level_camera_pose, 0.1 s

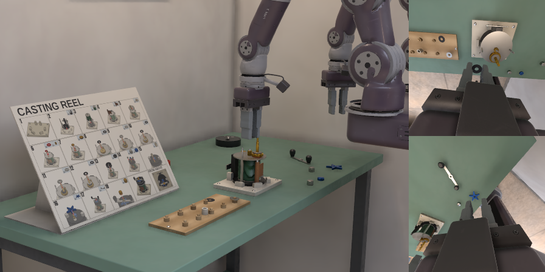R 414 327 1927, 0 100 -1, 98 0 19, 23. L 124 338 1611, -1 100 -1, 67 2 75, 23. Base. Camera 1348, 0 21 98, 100 -1 0
R604582732500600499598500519023 L531585653499600499567502575023 B500500500

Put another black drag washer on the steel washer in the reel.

L536582662500600499559501581020
